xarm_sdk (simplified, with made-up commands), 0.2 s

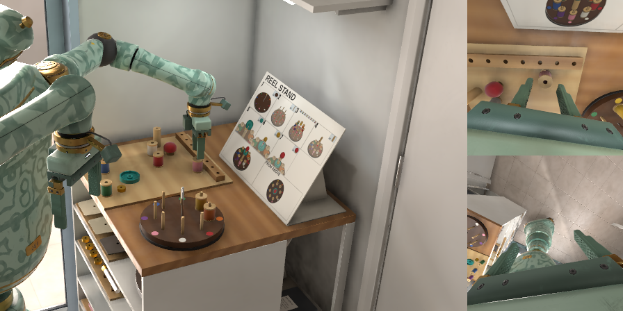R 375 -167 366, 0 0 -100, 0 -100 0, 110. L 298 628 76, 1 1 -100, 57 -82 0, 48. Base. Camera 980 -1145 1086, -27 84 -47, 94 33 5
right.set_servo_cartesian([375.3, -167.4, 366.1, -180.0, 0.0, 0.0])
right.set_gripper_position(850)
left.set_servo_cartesian([298.5, 627.5, 76.2, -179.9, -0.6, 35.0])
left.set_gripper_position(371)
base.move(0.0, 0.0, 0.0)

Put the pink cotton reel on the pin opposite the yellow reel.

left.set_servo_cartesian([298.8, 627.0, 74.0, -179.9, -0.6, 35.0])
